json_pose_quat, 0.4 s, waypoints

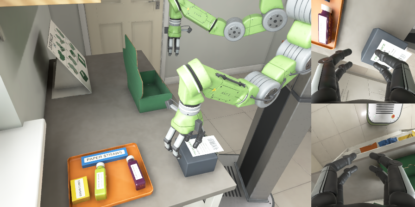R 430 -285 1010, 0 0 -100, -3 100 0, 30, tips 19 -23 147, 18 23 146, -18 23 147, -18 -23 147. L 433 389 980, 0 0 -100, -78 -63 0, 55, tips 19 36 147, 18 -35 147, -18 -35 146, -18 36 147. Base. Camera 536 878 1506, -1 -81 -59, -100 -1 3
{"right": {"position": [0.430, -0.285, 1.010], "rotation": [0.001, 0.016, -1.000, 0.000], "gripper": 0.030, "thumb": [0.019, -0.023, 0.147], "index": [0.018, 0.023, 0.146], "middle": [-0.018, 0.023, 0.147], "ring": [-0.018, -0.023, 0.147]}, "left": {"position": [0.433, 0.389, 0.980], "rotation": [0.000, -0.902, 0.432, 0.000], "gripper": 0.055, "thumb": [0.019, 0.036, 0.147], "index": [0.018, -0.035, 0.147], "middle": [-0.018, -0.035, 0.146], "ring": [-0.018, 0.036, 0.147]}, "base": [0.000, 0.000, 0.000]}

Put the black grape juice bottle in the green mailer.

{"right": {"position": [0.431, -0.284, 1.010], "rotation": [0.002, 0.016, -1.000, 0.000], "index": [0.018, 0.023, 0.147]}, "left": {"position": [0.434, 0.390, 0.979], "middle": [-0.018, -0.035, 0.147]}, "base": [0.029, 0.098, -0.147]}
